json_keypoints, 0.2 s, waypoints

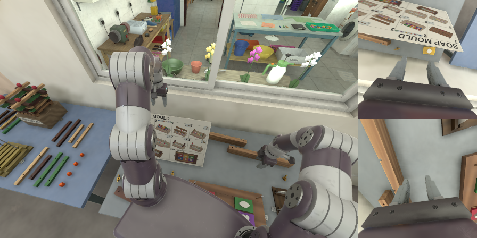R 481 -228 74, 0 0 -100, -98 -21 0, 42. L 428 383 303, 0 -1 -100, -31 95 -1, 54. Base. Camera 10 37 836, 55 29 -78, 47 -88 0
{"right": {"points": [481.2, -228.1, 193.9, 511.1, -221.4, 73.8, 450.9, -234.2, 73.9]}, "left": {"points": [427.8, 383.3, 423.3, 417.0, 417.5, 303.0, 439.5, 347.5, 303.5]}, "base": [0.0, 0.0, 0.000]}

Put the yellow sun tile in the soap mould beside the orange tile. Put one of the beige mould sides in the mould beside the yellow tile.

{"right": {"points": [501.2, -229.5, 197.9, 531.4, -222.7, 78.0, 471.1, -235.5, 77.9]}, "left": {"points": [431.9, 396.5, 402.9, 415.8, 428.7, 282.7, 448.8, 363.0, 283.2]}, "base": [-0.1, -0.1, 0.000]}
